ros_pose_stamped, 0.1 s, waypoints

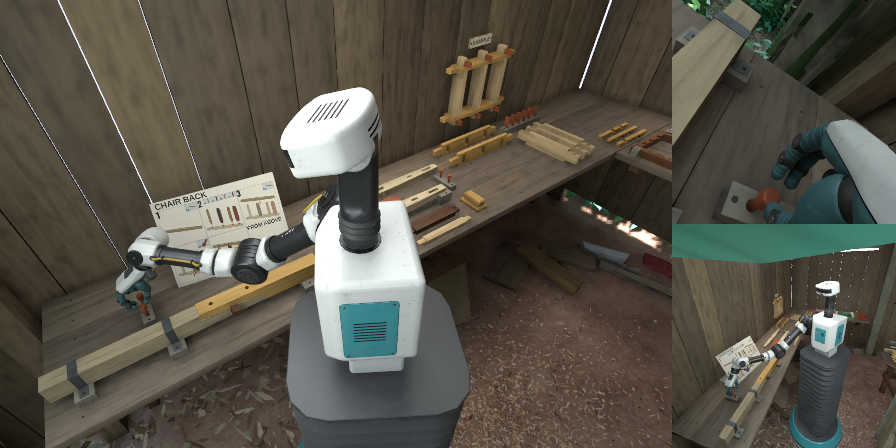R 653 -297 96, 0 1 -100, 93 36 0, 20, tips 16 32 122, 23 68 124, 6 67 124, -10 40 64, -21 40 58. Base. Camera 23 465 1019, 2 -76 -65, -100 3 -6
pose: {position: {x: 0.6533, y: -0.2974, z: 0.0960}, orientation: {x: -0.565, y: -0.825, z: -0.003, w: 0.002}}
gripper: {position: 0.0201}
thumb: {thumb_x: 0.0157, thumb_y: 0.0323, thumb_z: 0.1224}
index: {index_x: 0.0232, index_y: 0.0677, index_z: 0.1244}
middle: {middle_x: 0.0059, middle_y: 0.0671, middle_z: 0.1238}
ring: {ring_x: -0.0099, ring_y: 0.0401, ring_z: 0.0645}
little: {little_x: -0.0211, little_y: 0.0396, little_z: 0.0580}
base: {forward: 0.0000, left: 0.0000, turn_left: 0.000}

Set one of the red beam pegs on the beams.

pose: {position: {x: 0.6532, y: -0.2970, z: 0.0819}, orientation: {x: -0.560, y: -0.829, z: 0.000, w: -0.004}}
gripper: {position: 0.0335}
thumb: {thumb_x: 0.0146, thumb_y: 0.0224, thumb_z: 0.1241}
index: {index_x: 0.0232, index_y: 0.0715, index_z: 0.1249}
middle: {middle_x: 0.0065, middle_y: 0.0716, middle_z: 0.1254}
ring: {ring_x: -0.0100, ring_y: 0.0402, ring_z: 0.0658}
little: {little_x: -0.0207, little_y: 0.0393, little_z: 0.0593}
base: {forward: 0.0003, left: -0.0001, turn_left: 0.000}
